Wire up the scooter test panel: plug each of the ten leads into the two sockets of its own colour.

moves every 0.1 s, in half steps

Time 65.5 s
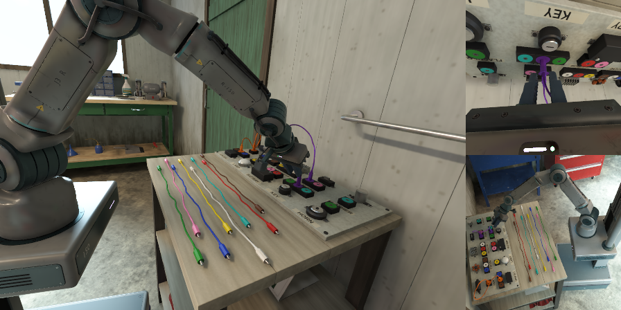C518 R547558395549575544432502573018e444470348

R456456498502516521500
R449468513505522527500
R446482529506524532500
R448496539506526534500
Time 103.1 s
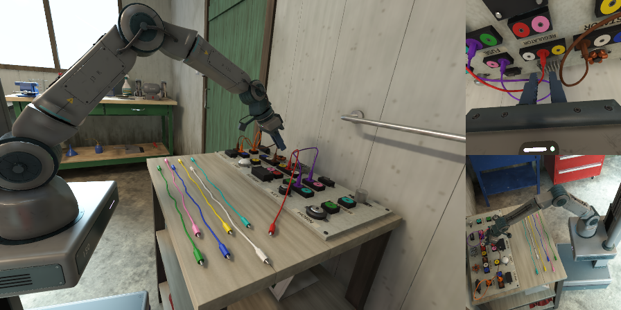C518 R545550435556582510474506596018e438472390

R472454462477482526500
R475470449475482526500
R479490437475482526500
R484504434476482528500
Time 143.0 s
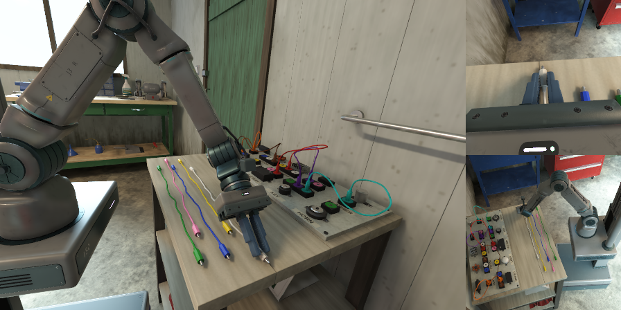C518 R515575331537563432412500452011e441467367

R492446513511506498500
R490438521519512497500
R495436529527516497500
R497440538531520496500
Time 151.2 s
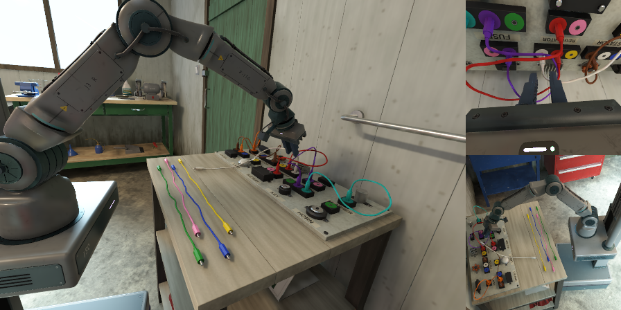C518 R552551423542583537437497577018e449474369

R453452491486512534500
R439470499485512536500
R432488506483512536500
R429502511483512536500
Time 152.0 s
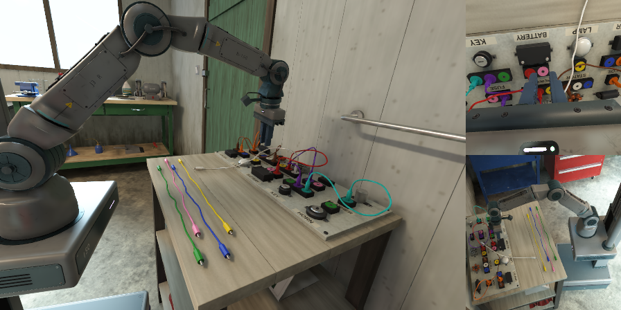C518 R527546425503599515454488588018e446474381

R430516515483512536500
R428516517485512536500
R430516515485512536500
R430514515485510536500
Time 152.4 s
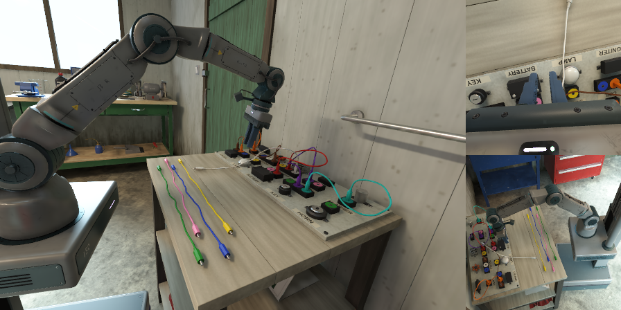C518 R512549429479598505465488593018e448478386

R430516515485510536500
R430518515485512536500
R430522515483512536500
R434526514483512536500
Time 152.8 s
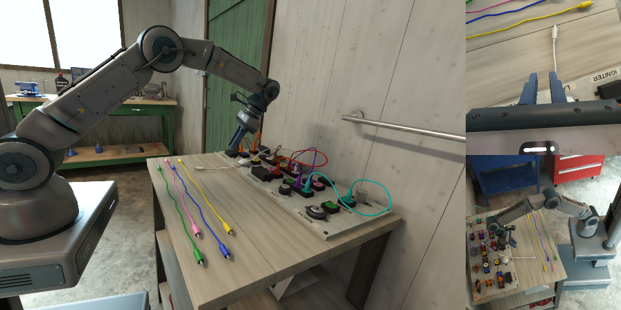C518 R496553432452588497477492597018e450482390

R436530515485510536500
R437532513485512536500
R439538513486512534500
R443542512486510532500
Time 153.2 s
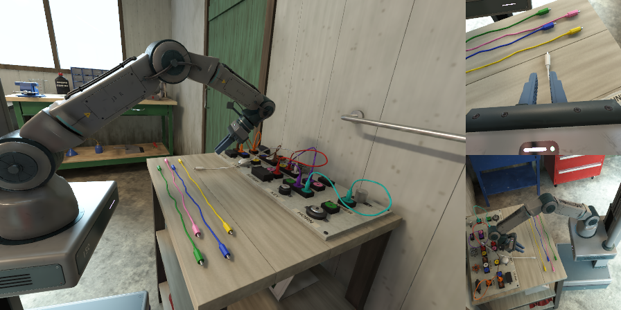C518 R483560436432573493487498599018e453488394

R451538511489508524500
R464530508494504513500
R479518504499502506500
R491508502
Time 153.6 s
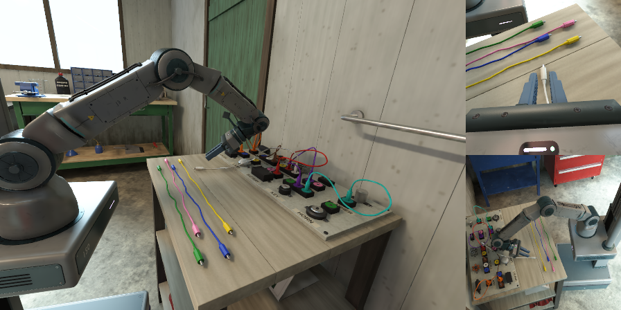C518 R475566437423564492491501600018e455491396

R498502500500500500500
hold
hold
R494508499
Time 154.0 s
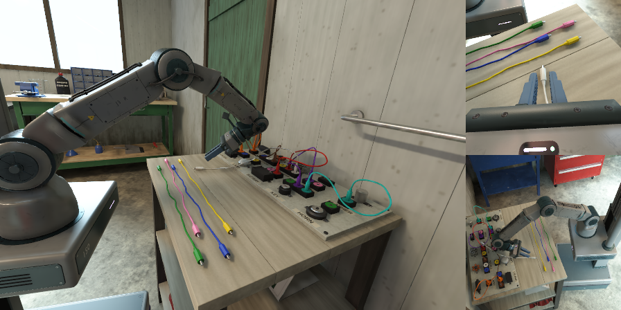C518 R475567437423564492491502600018e455491396

R484520497
R476532496
R473540493502498500500
R477540494
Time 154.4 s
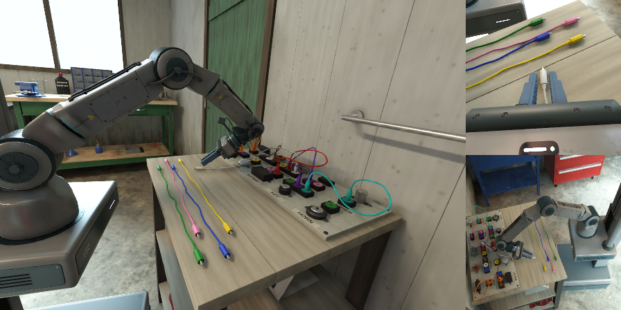C518 R471572437423563492491501600018e454491396

R486534497
R494522499
hold
hold
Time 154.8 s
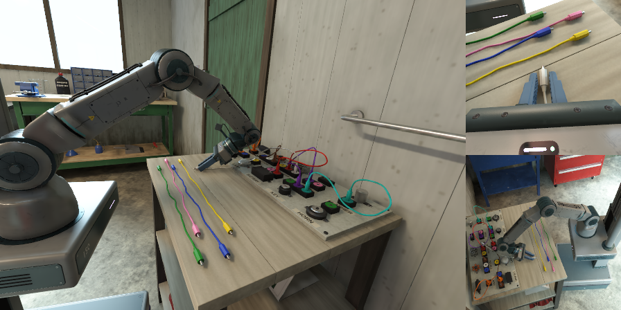C518 R469577436423563492490500599018e455491397

R498502500498500498482
hold
R500502502500500500500
hold
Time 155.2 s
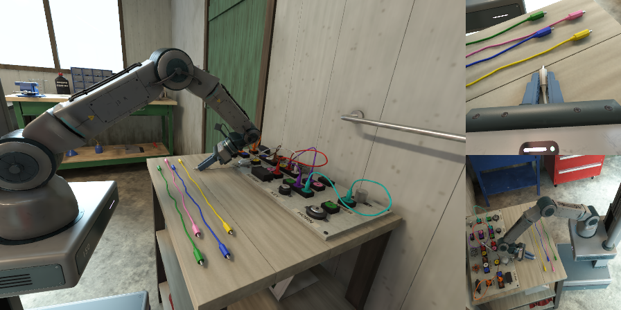C518 R469577436423564491490501599011e454491397

R500502500
hold
hold
R504486501
R508468501500500498500
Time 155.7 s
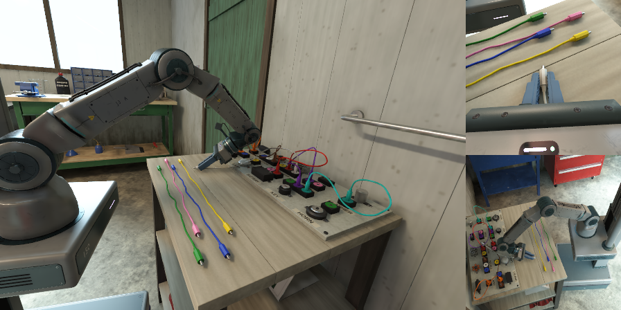C518 R469576436423564491490501599011e454491397

R512452502502498488500
R516448501506498481500
R520448504507496471500
R526450505508496467500
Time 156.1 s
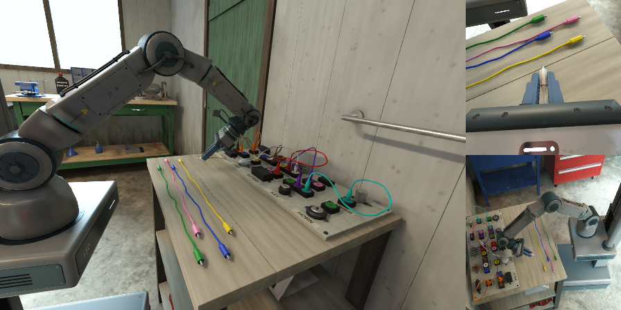C518 R472567437432573493488499599011e449483394

R531452510507494463500
R534456512507494463500
R540462516509494463500
R544466516509496463500
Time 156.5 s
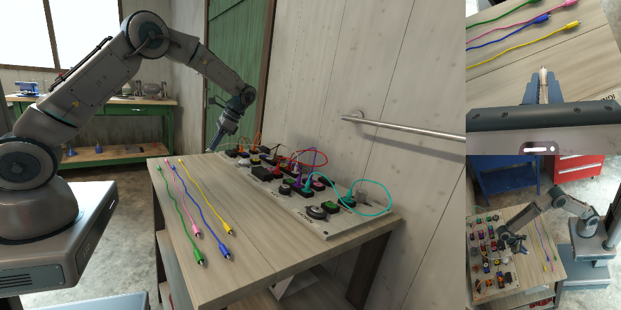C518 R480556440457590495483497598011e440474392

R547472519509496463500
R547478521509494463500
R549482521509494463500
R551482524509496461500
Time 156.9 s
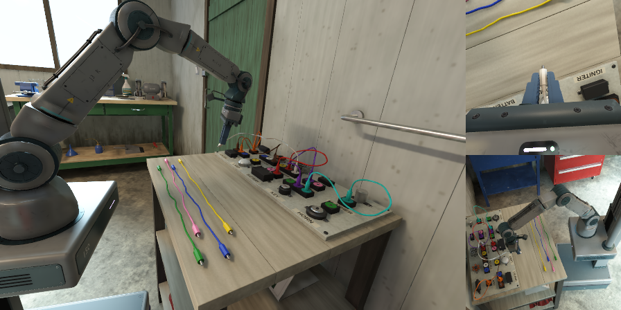C518 R491552444482598500478496598011e435470391

R551484524509496461500
R551484524509496463500
R551484524509494463500
R551484522507494463500
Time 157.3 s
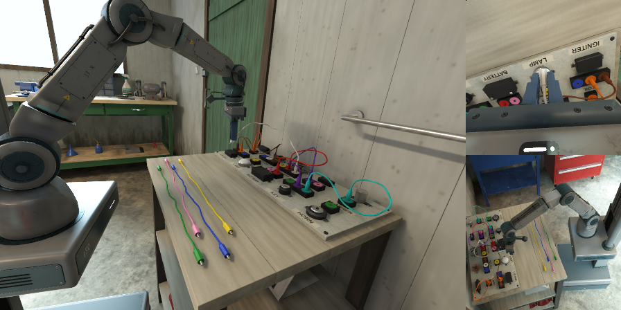C518 R500549448505600505474497597011e430467391

R551484522509496461500
R551484524509496461500
R551484522509494463500
R551482524509494463500
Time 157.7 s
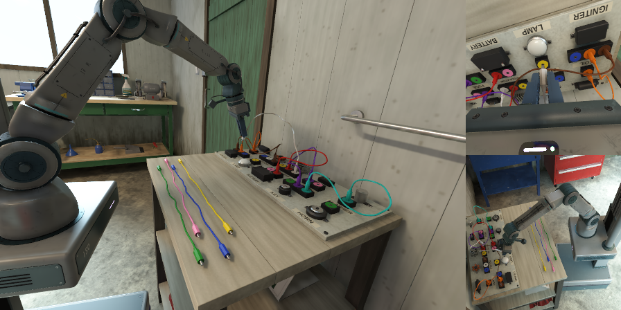C518 R512545453534593512469499595011e427465392

R551484522509496463500
R551482524509496463500
R551484524508496467500
R549484523507496473500
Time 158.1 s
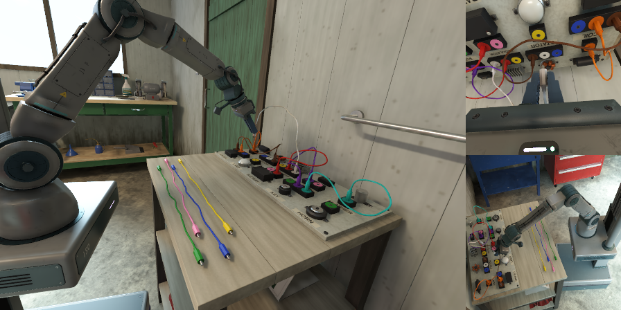C518 R521542457553583518467501594011e424465395

R543486520503498482500
R534488514
R519494508500500498500
hold
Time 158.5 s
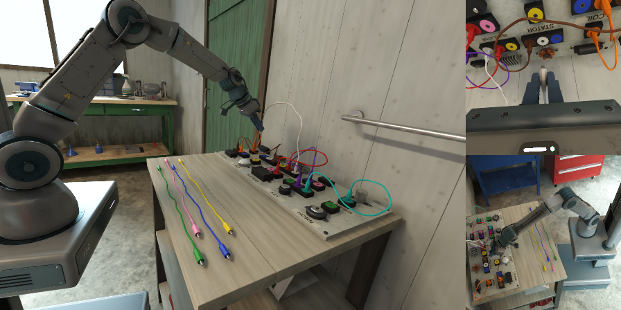C518 R528540461560578519466503594011e426468397

hold
R500500500
R502502500
R509514504
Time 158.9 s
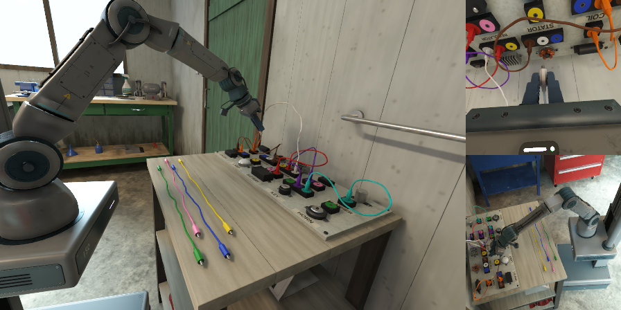C518 R528540461560578519466503594011e427468397

R519530508
R529544509
R531548510
R531552510
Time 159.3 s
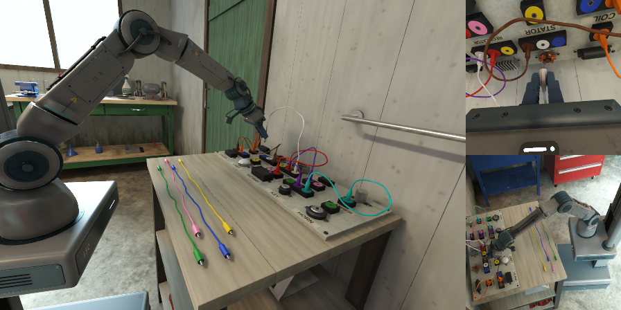C518 R534549463560578519466503594011e432473401

R528554511
R529554509
R527552507
R521544506
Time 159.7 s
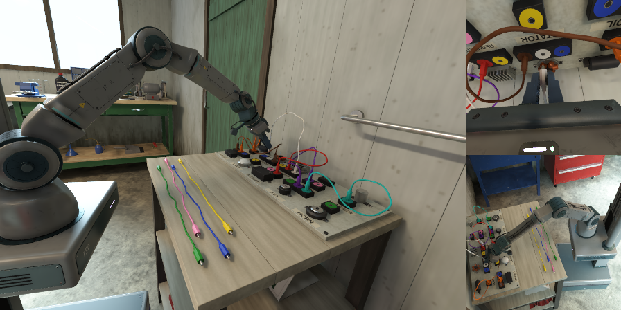C518 R540560465560578519466503594011e438480405

R515534505
R507518503
hold
hold
hold
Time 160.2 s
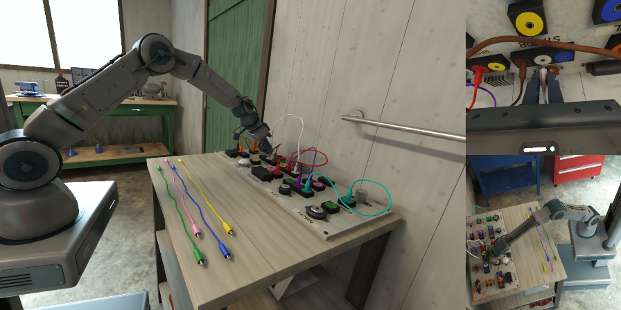C518 R541564465560578519466503594011e440483407

hold
hold
R498504498
R496510497
R496514499502500498500
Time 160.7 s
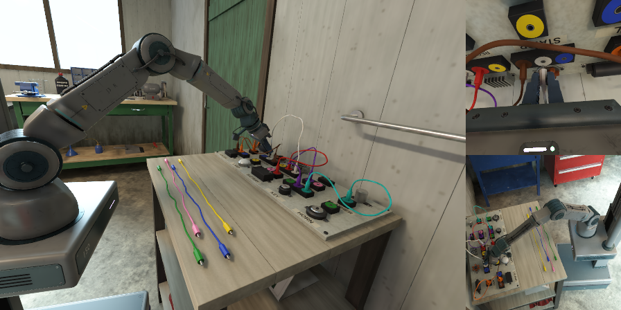C518 R541564465560578519466503594011e440483407

R498514500
R500514498
R502514500
R502520500
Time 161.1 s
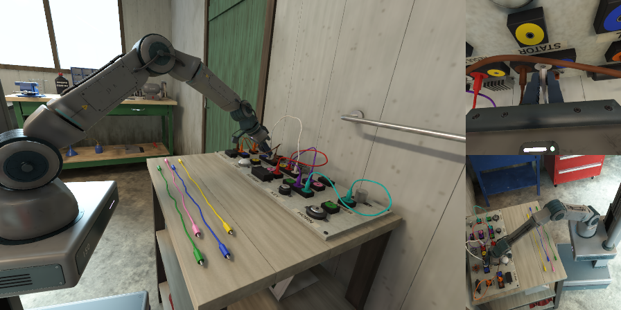C518 R541567465561577521466502594011e440484407

R502528500
R502532500
R502536500497502504500
R502530500
